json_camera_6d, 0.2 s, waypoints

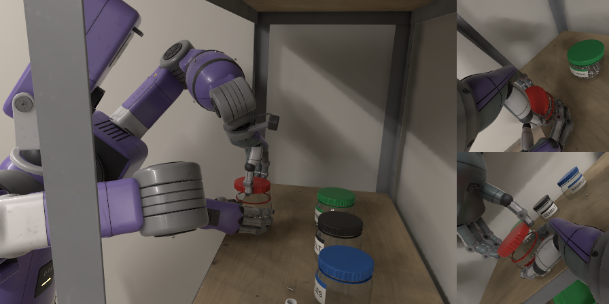R 55 127 867, 68 3 73, 71 19 -68, 76, tips 15 2 125, 21 93 126, 4 94 125, -13 93 121. L 59 69 850, -2 97 25, -39 23 -89, 71, tips 16 -4 125, 21 -89 125, 4 -91 125, -13 -86 122. Camera 386, 2 -97 -26
{"right": {"position": [0.055, 0.127, 0.867], "rotation": [0.160, -0.981, -0.106, 0.713, 0.189, -0.675], "gripper": 0.076, "thumb": [0.015, 0.002, 0.125], "index": [0.021, 0.093, 0.126], "middle": [0.004, 0.094, 0.125], "ring": [-0.013, 0.093, 0.121]}, "left": {"position": [0.059, 0.069, 0.850], "rotation": [0.921, 0.113, -0.372, -0.389, 0.228, -0.893], "gripper": 0.071, "thumb": [0.016, -0.004, 0.125], "index": [0.021, -0.089, 0.125], "middle": [0.004, -0.091, 0.125], "ring": [-0.013, -0.086, 0.122]}}

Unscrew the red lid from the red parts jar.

{"right": {"position": [0.056, 0.127, 0.867], "rotation": [0.160, -0.981, -0.107, 0.713, 0.190, -0.675], "gripper": 0.060, "thumb": [0.017, 0.043, 0.119], "index": [0.021, 0.070, 0.125], "middle": [0.004, 0.083, 0.124], "ring": [-0.013, 0.086, 0.122]}, "left": {"position": [0.059, 0.055, 0.845], "rotation": [0.921, 0.113, -0.372, -0.388, 0.229, -0.893], "gripper": 0.056, "thumb": [0.014, -0.029, 0.123], "index": [0.021, -0.074, 0.125], "middle": [0.005, -0.081, 0.124], "ring": [-0.012, -0.084, 0.122]}}
